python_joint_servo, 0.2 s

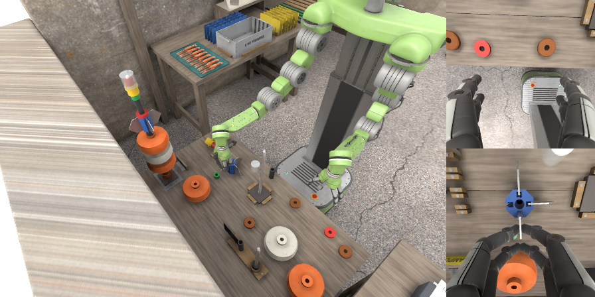R joints 2 33 18 39 146 109 52, 634 -213 113, 1 1 -100, -2 100 1, 0, tips 18 -7 146, 18 7 146, -18 5 146, -18 -6 145. L joints 8 -33 58 85 55 -141 137, 389 243 158, 0 0 -100, 0 -100 0, 126, tips 18 74 147, 18 -74 147, -18 -74 147, -18 74 147. Torso joints 634. Base. Camera 1093 457 1235, -36 -52 -77, -78 62 -6
right.servo_j([0.034, 0.583, 0.313, 0.675, 2.544, 1.901, 0.910])
right.gripper.move(0.000)
right.move_thumb(0.018, -0.007, 0.146)
right.move_index(0.018, 0.007, 0.146)
right.move_middle(-0.018, 0.005, 0.146)
right.move_ring(-0.018, -0.006, 0.145)
left.servo_j([0.147, -0.580, 1.015, 1.480, 0.960, -2.468, 2.383])
left.gripper.move(0.126)
left.move_thumb(0.018, 0.074, 0.147)
left.move_index(0.018, -0.074, 0.147)
left.move_middle(-0.018, -0.074, 0.147)
left.move_ring(-0.018, 0.074, 0.147)
torso.move(0.634)
base.move(0.000, 0.000, 0.000)

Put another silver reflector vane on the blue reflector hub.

right.servo_j([0.034, 0.615, 0.243, 0.647, 2.592, 1.802, 0.957])
right.move_thumb(0.018, 0.005, 0.141)
right.move_index(0.018, -0.010, 0.139)
right.move_middle(-0.018, -0.008, 0.139)
right.move_ring(-0.018, 0.008, 0.138)
